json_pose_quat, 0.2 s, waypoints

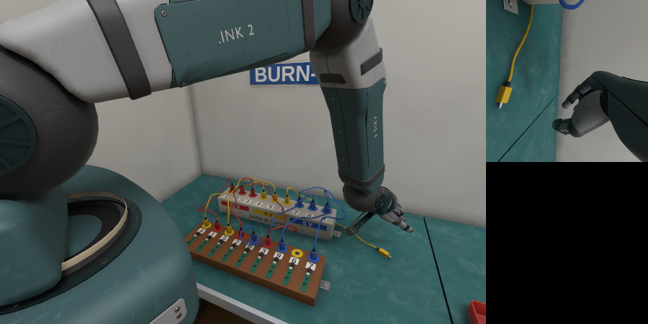R 710 -162 91, 41 -63 -66, 84 54 1, 14, tips 15 27 125, 16 67 125, 7 43 74. Base. Camera 62 -236 508, 64 66 -39, 70 -71 -6
{"arm": {"position": [0.710, -0.162, 0.091], "rotation": [0.364, 0.440, 0.798, -0.194], "gripper": 0.014, "thumb": [0.015, 0.027, 0.125], "index": [0.016, 0.067, 0.125], "middle": [0.007, 0.043, 0.074]}, "base": [0.000, 0.000, 0.000]}

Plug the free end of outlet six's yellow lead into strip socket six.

{"arm": {"position": [0.700, -0.157, 0.081], "rotation": [0.311, 0.489, 0.798, -0.166]}}
